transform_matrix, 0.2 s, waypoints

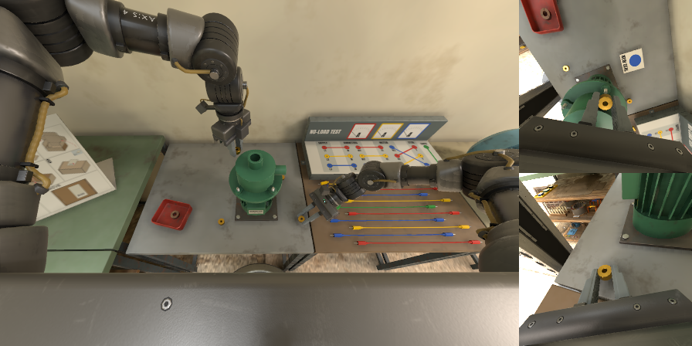R 359 -167 27, -35 74 -58, 90 43 1, 22. L 500 73 260, 0 0 -100, 82 -57 0, 22. Base. Head 0 55. Camera 122 -1 669, 57 0 -82, 0 -100 0
right matrix: -0.251 0.904 -0.345 0.359 0.520 0.427 0.740 -0.167 0.816 0.006 -0.578 0.027; gripper: 0.022
left matrix: 0.566 0.824 0.002 0.500 0.824 -0.566 -0.001 0.073 0.000 0.002 -1.000 0.260; gripper: 0.022
base: 0.000 0.000 0.000
head: -0.001 0.960

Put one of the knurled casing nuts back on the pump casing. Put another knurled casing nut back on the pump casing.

right matrix: -0.251 0.904 -0.346 0.359 0.521 0.427 0.739 -0.167 0.816 0.005 -0.578 0.020; gripper: 0.000
left matrix: 0.566 0.824 0.002 0.500 0.824 -0.566 -0.002 0.074 0.000 0.002 -1.000 0.260; gripper: 0.000
